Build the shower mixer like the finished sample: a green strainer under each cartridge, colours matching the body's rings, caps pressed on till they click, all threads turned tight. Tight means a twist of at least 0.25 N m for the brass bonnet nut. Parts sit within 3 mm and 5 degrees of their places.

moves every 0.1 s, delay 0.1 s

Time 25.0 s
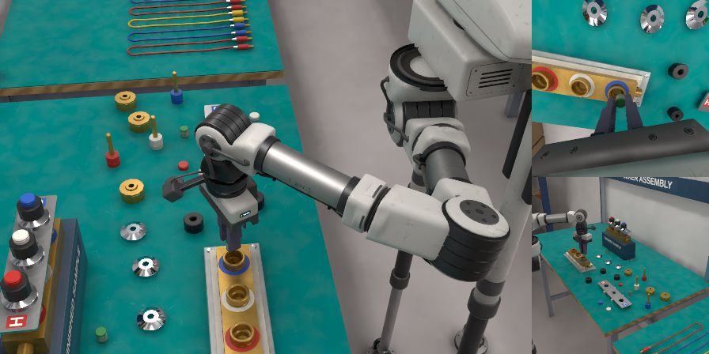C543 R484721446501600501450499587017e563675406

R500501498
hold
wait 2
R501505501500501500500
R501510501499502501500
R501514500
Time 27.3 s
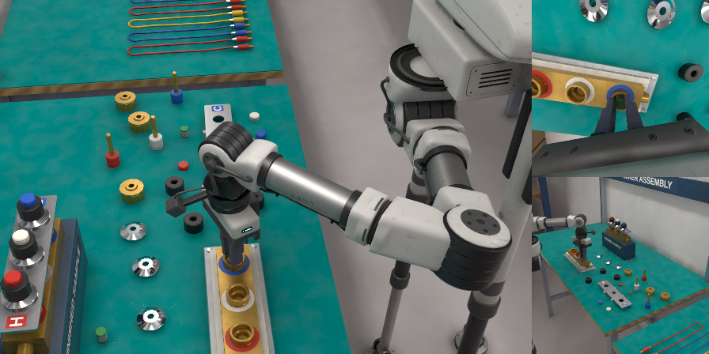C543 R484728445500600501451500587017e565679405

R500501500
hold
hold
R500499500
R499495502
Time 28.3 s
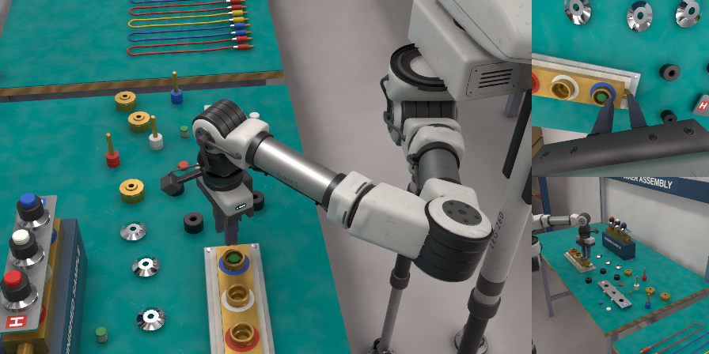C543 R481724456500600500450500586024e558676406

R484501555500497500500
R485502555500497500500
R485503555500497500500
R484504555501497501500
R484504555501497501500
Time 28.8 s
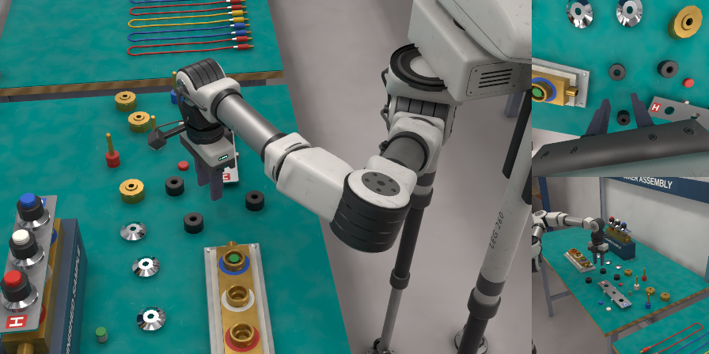C543 R473725485501600500445501583036e532670414

R484505554501497500500
R485506554500497500500
R485507554500497500500
R485507554500497501500
R484508554501497501500
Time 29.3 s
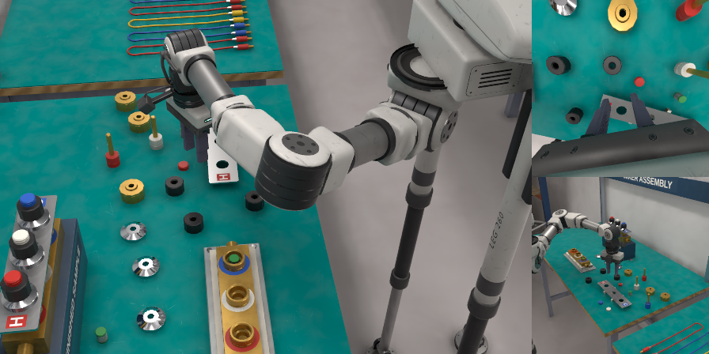C543 R464728514501600500440501580036e507667431

R484509554501497500500
R486510551500497500500
R488511545
R490511536501498501500
R493510524
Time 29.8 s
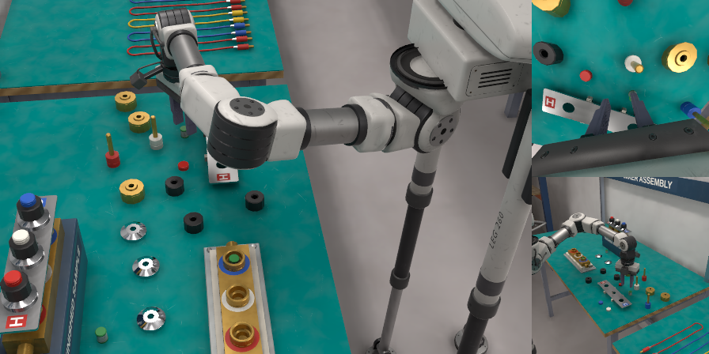C543 R457733540501600500436501577036e489669453

R496507512
R499503505500500500500
hold
hold
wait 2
R500505499
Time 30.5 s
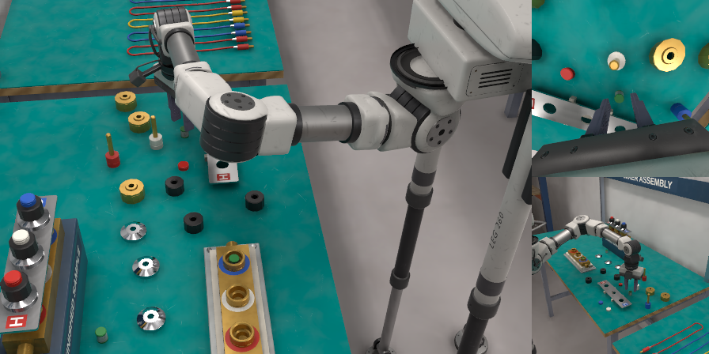C543 R456736545500600500435500576036e485671459

R500509499
R500510500
R500508500
R500505500
hold
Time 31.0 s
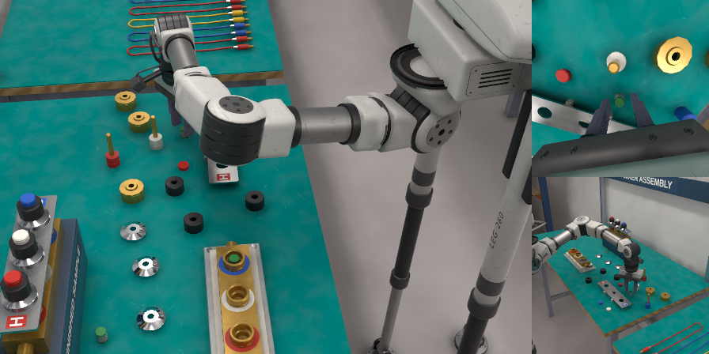C543 R456739545500600500435500576036e485672459

hold
R500500500500500500479
hold
hold
hold
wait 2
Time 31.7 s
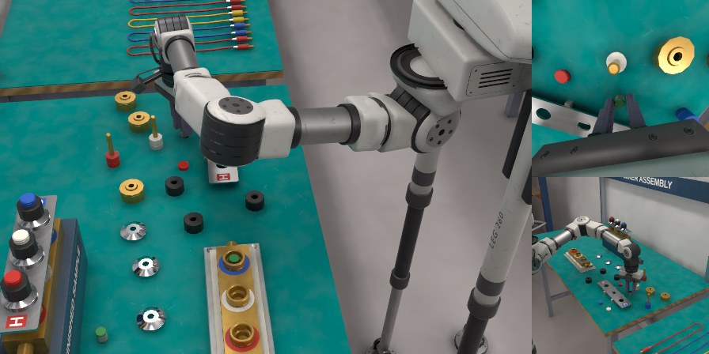C543 R455740544500600500435500576017e485673459

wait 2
R501495498
R502490494
R505486481
R508484468
R510484457
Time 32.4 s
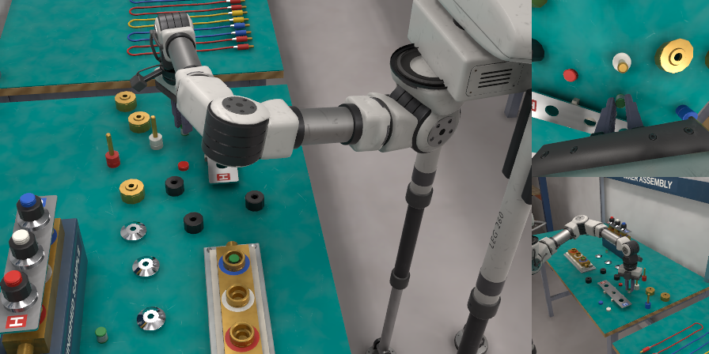C543 R457736541500600500435500576017e487671456

R512486452
R513487449
R513488448
R513489448
R513490448
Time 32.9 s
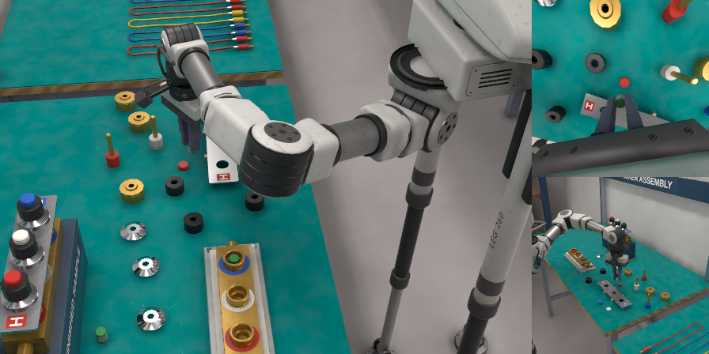C543 R463729516500600501435500576017e503667435

R513491448
R514492448
R514492448
R513492448
R513493447
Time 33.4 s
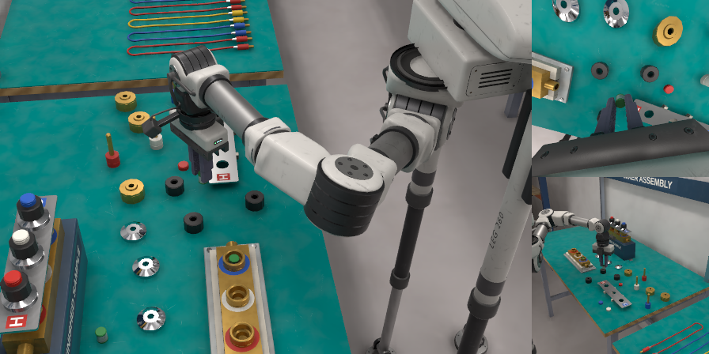C543 R470724489500600501435499576017e526668417

R513494448
R514494448
R513494447500501500500
R513495447e542505491
R513497447
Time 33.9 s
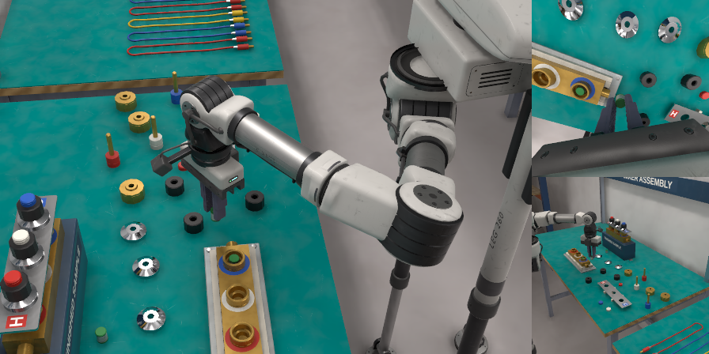C543 R477720461500600501436499577017e550672408

R514498448
R514499449
R512501454
R510503462
R506506475
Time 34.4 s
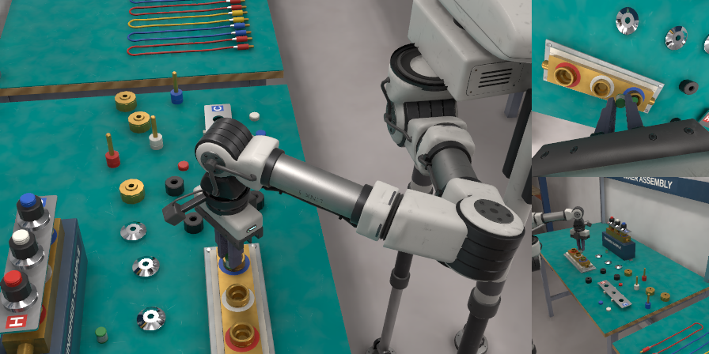C543 R484719434500600501436499577017e569676406

R503507486
R501505494
hold
hold
hold
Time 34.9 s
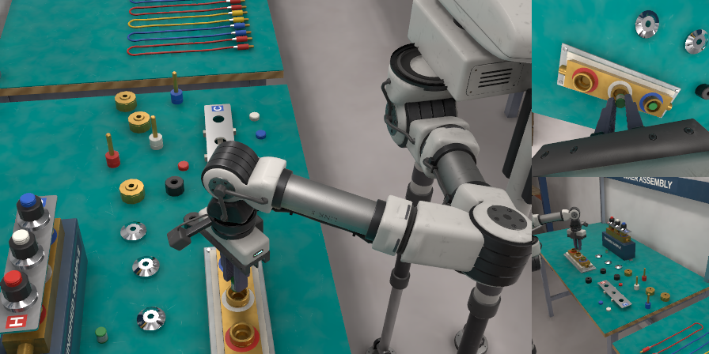C543 R486722427500600501436499577017e573678406

hold
R500505500500501499500
R500510500
R500513500500501500500
R500513500
R501511500
R500507500
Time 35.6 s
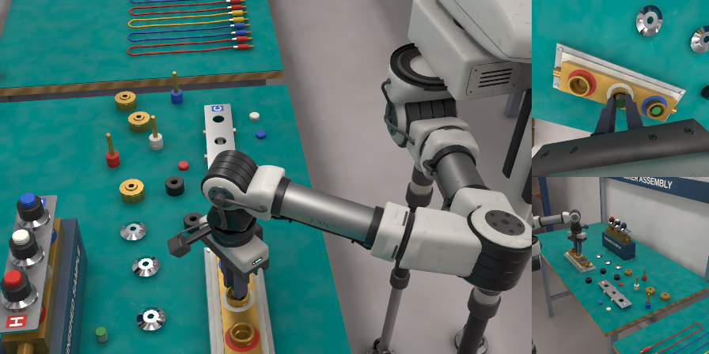C543 R486727427500600501437500578017e573680405

R500503500
hold
R500502500
hold
hold
R500500500
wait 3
R500500500500500500507
hold
hold
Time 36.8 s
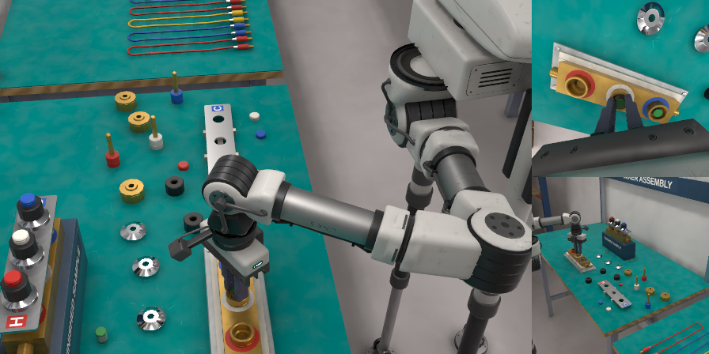C543 R486728427500600501437500578017e573681405

hold
hold
hold
R499499500
R498494500
R493491498499501501500
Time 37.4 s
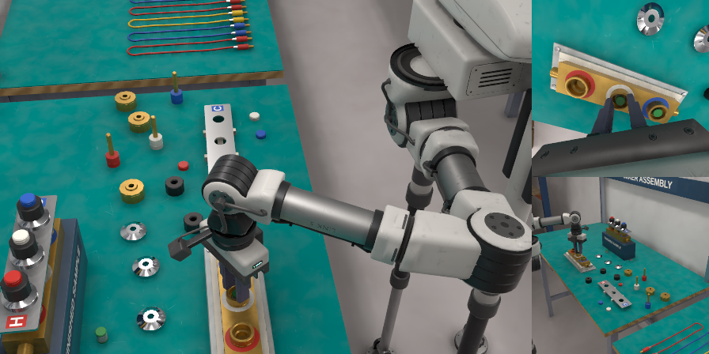C543 R486728427500600501437500578024e573681405

R480491495497504504500
R464495493495506506512
R452501491494508508500
R445506489494509510500
R443510488494510511500
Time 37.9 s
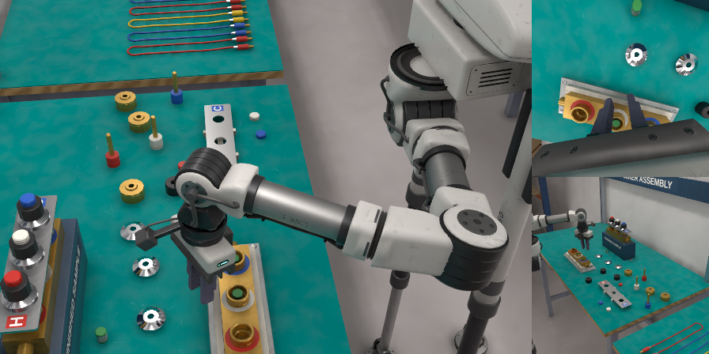C543 R469725423491599494445500584032e564679405

R443512488494510511500
R443513489494510511500
R446514490494509510500
R452514491495508510500
R462512492496506508500
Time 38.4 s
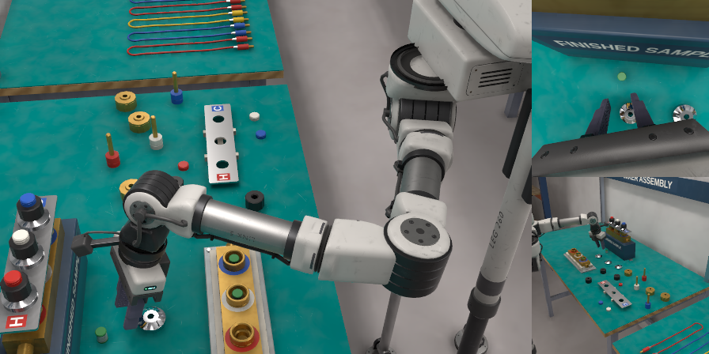C543 R440731417471595487460500592036e547684406

R475509494498504506500
R485506497499503504500
hold
hold
hold
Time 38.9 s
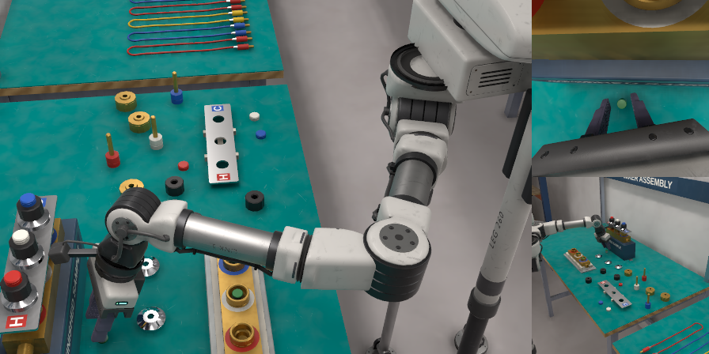C543 R430735415463592487466500594036e541688408

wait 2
R499505501
R499509501
R499511501
R500509500
R500505500
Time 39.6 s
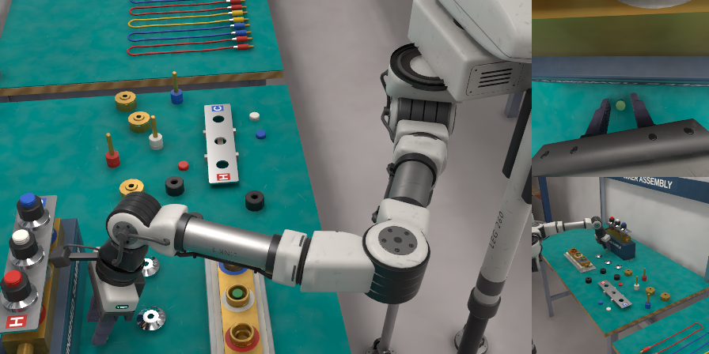C543 R430738416463592487466500594036e541689408

hold
hold
R500500500500500500478
hold
hold
hold
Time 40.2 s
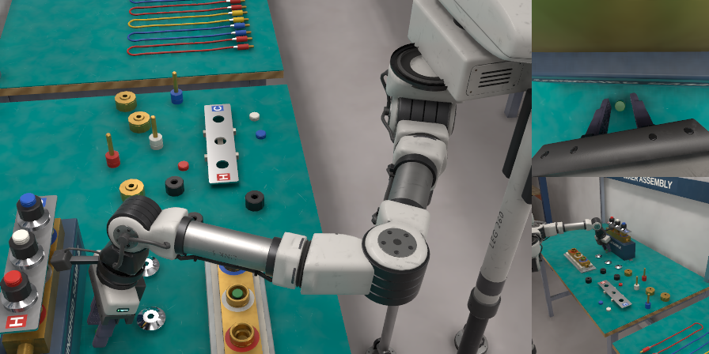C543 R430739416463592487466500594028e541690408

hold
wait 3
R501494500
R504488499
R514480498e511495497
R525476496e522491495
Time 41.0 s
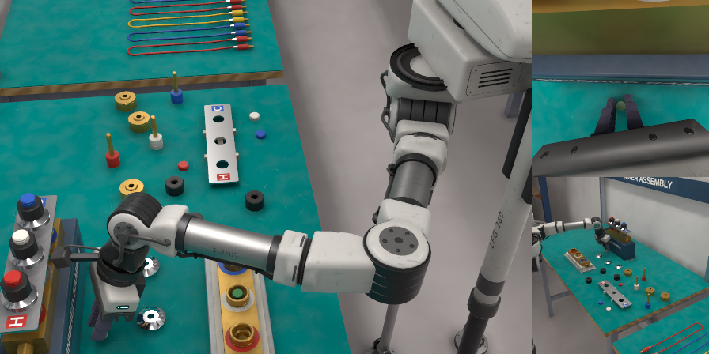C543 R431737416463592487466500594017e541689408

R536476495e534490493
R543478494e542493493
R546481493
R548485493
R549487493
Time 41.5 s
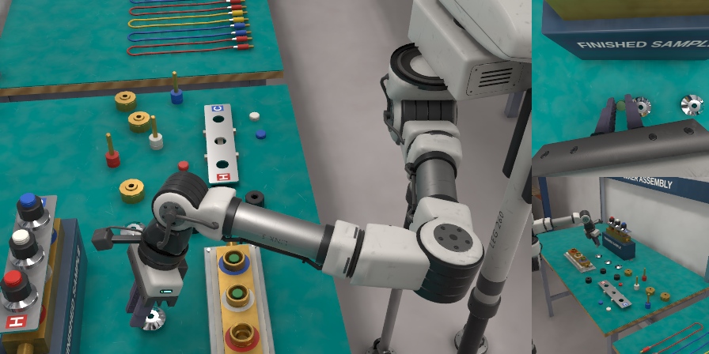C543 R450725413463592487466500594017e559685405

R549490493500501500500
R549492493
R548494493
R543497494
R535500495501500499500
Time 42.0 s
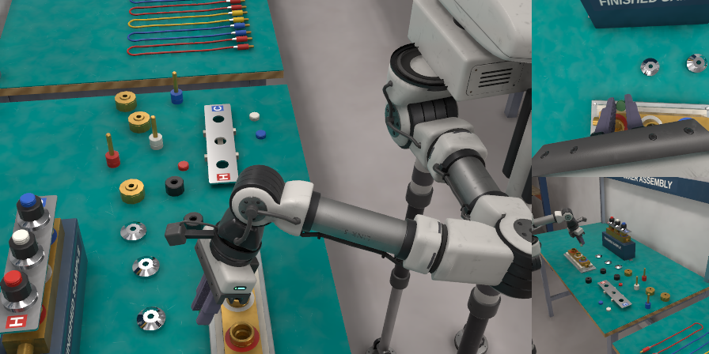C543 R475720409463592486467500594017e585685407

R523504496
R513506498
hold
hold
hold
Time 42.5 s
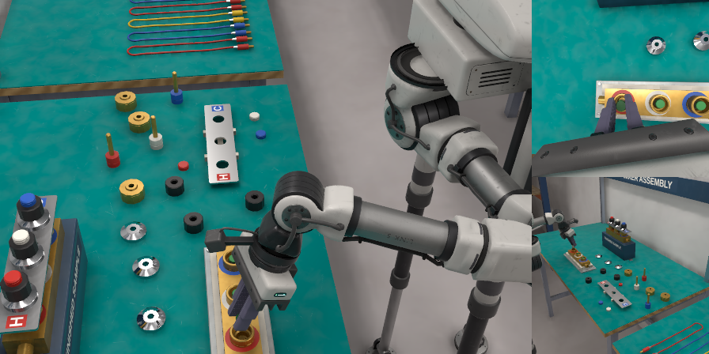C543 R487721408463592487467500594017e596687410

R500500500
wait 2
R500504500500501500500
R500509500500502500500
R500513500
R500513500
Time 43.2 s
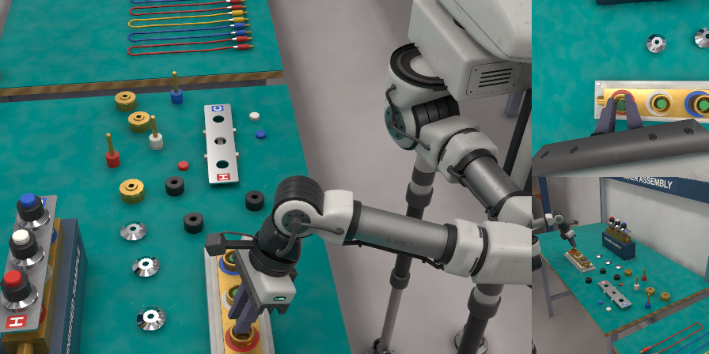C543 R487723408463592488468500595017e597688410

R500510500
R500507500
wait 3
R500502500500500500507
hold
hold
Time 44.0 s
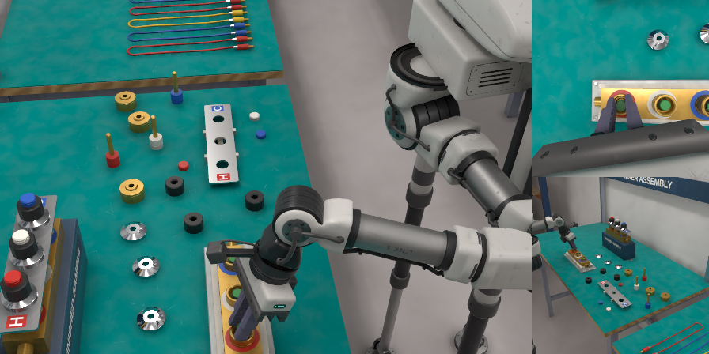C543 R487727408463592488468500595017e597690410

hold
hold
R499502500
R499499501
R499494502
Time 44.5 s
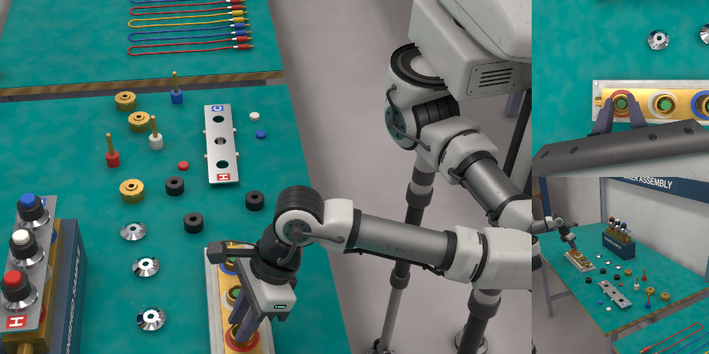C543 R487727408463592488468500595024e597690410

R497488510500499499500
R495485524
R491486538501498498506e479485495
R489488547501497497500e472482494
R488491552501497496500e465479494
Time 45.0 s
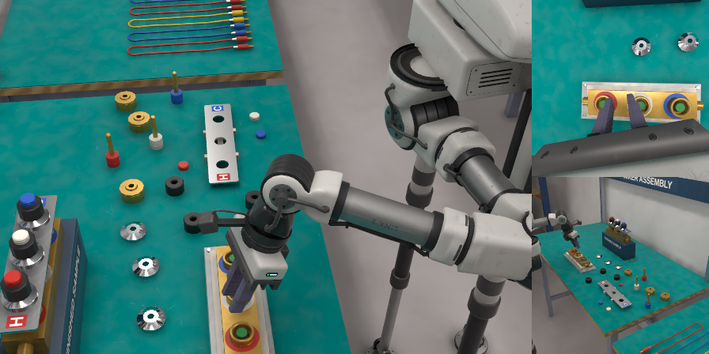C543 R484721420465593488466500594024e592685408

R488493554501498496500e461479495
R488494555502498497500
R487495554502497497500
R487496554502497497500
R487496555502498497500
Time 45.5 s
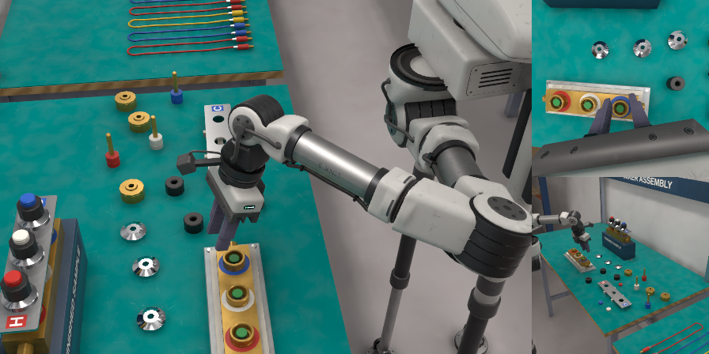C543 R477718448472595488461500592030e572674406

R488497555502498496500
R488498554502497496500
R488498554502497497500
R488498555502497497500
R488498555502498497500
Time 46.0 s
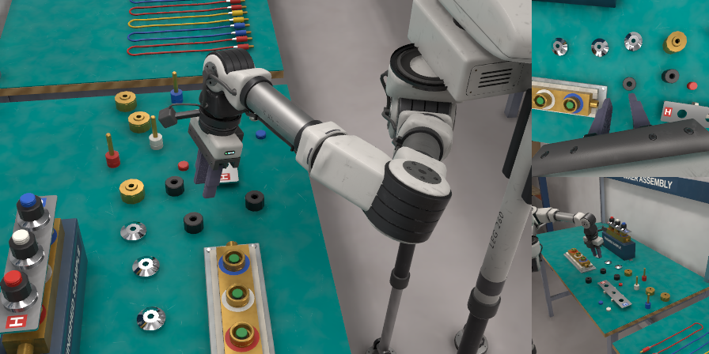C543 R471716477479597490456500590030e543664412

R487499555502498497500e445498526
R488500554502497497500e444508528
R488500554502497497500e448504533
R488500555502497497500e454497537
R488500555502498497500
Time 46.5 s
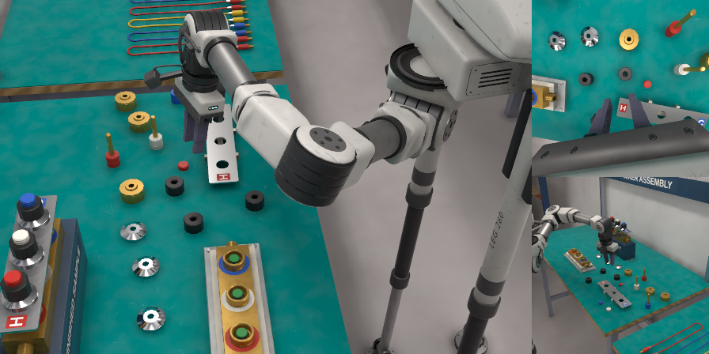C543 R464716506486599491452501588030e514662427

R488500555503498497500
R488501554503497497500
R488501554502497497500
R488502555502498497500
R488502555502498497500
